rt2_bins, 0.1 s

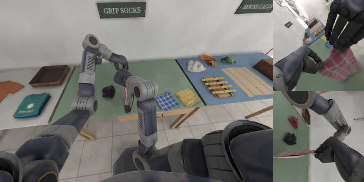R 480 20 1116, 68 -11 -73, 44 86 27, 0, tips 13 41 125, 22 51 126, 1 50 127, -13 47 122, -28 49 109. L 583 19 1091, 1 -14 -99, -6 99 -14, 0, tips 15 -37 124, 21 -51 126, 9 -51 127, -12 -47 122, -28 -49 110. Base. Camera 109 -8 1492, 61 -7 -79, -12 -99 0

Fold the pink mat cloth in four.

0 128 133 132 128 128 128 255 128 128 128 128 128 128 128 128 128 128 128 128 128 128 128 128 133 132 128 128 128 255 128 128 128 128 128 128 128 128 128 128 128 128 128 128 128 128 128 128
